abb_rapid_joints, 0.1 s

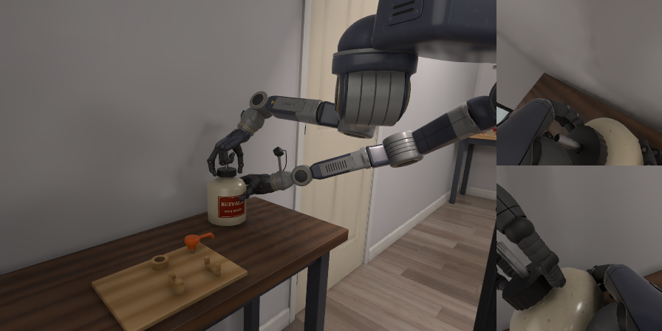R joints -16 59 -82 36 75 1 65, 591 281 89, -5 91 -40, 100 5 0, 96, tips 15 -19 119, 21 113 121, 4 112 122, -12 110 120, -28 103 103. L joints -34 78 80 65 -107 -75 62, 588 301 170, 0 0 -100, -5 -100 0, 69, tips 15 -5 125, 24 -88 125, 6 -89 126, -10 -40 66, -21 -39 59. Torso joints 575. Base. Camera -332 590 415, 91 -36 -23, -36 -93 1
T_ROB_R: MoveAbsJ [-15.8,58.9,-81.6,35.7,74.9,1.5,65.0], vmax, fine, tool0;
T_ROB_R: g_MoveTo 96.0;
T_ROB_R: Set_thumb [15.3,-19.2,118.7];
T_ROB_R: Set_index [21.3,112.8,120.6];
T_ROB_R: Set_middle [3.5,111.6,122.4];
T_ROB_R: Set_ring [-12.5,109.7,119.7];
T_ROB_R: Set_little [-28.3,102.8,103.2];
T_ROB_L: MoveAbsJ [-34.3,78.5,79.6,64.6,-107.0,-75.2,61.8], vmax, fine, tool0;
T_ROB_L: g_MoveTo 68.9;
T_ROB_L: Set_thumb [15.2,-5.0,124.7];
T_ROB_L: Set_index [24.3,-88.5,125.4];
T_ROB_L: Set_middle [6.1,-89.3,125.6];
T_ROB_L: Set_ring [-9.9,-40.3,66.0];
T_ROB_L: Set_little [-21.5,-38.8,59.2];
Set_torso [574.9];
Set_base [0.0,0.0,0.0];

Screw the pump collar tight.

T_ROB_R: MoveAbsJ [-15.9,58.9,-81.7,35.5,74.9,1.5,65.0], vmax, fine, tool0;
T_ROB_R: Set_thumb [15.2,-15.8,119.7];
T_ROB_R: Set_index [21.1,107.5,122.6];
T_ROB_R: Set_middle [3.2,109.2,122.7];
T_ROB_R: Set_ring [-12.5,109.5,119.8];
T_ROB_R: Set_little [-28.3,102.9,103.2];
T_ROB_L: MoveAbsJ [-24.3,81.3,79.0,45.9,-112.7,-92.8,90.9], vmax, fine, tool0;
T_ROB_L: g_MoveTo 68.2;
T_ROB_L: Set_thumb [14.5,-5.8,124.7];
T_ROB_L: Set_index [23.8,-87.1,125.4];
T_ROB_L: Set_middle [6.1,-88.3,125.6];
T_ROB_L: Set_ring [-9.9,-40.3,65.9];
T_ROB_L: Set_little [-21.3,-38.7,59.0];
